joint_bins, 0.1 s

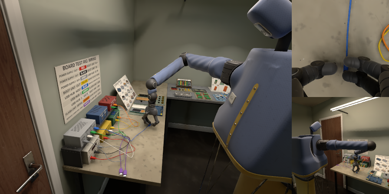R joints 93 75 -118 121 -67 -13 165, 525 -489 23, 0 0 -100, 85 -52 1, 10, tips 0 -17 158, 15 15 159, -15 15 159. Torso joints 795. Base. Camera 531 623 739, 4 -92 -38, -100 -6 5

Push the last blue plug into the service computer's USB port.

127 128 128 127 129 127 127 9 128 131 127 128 125 127 128 125 127 128 128 128 128
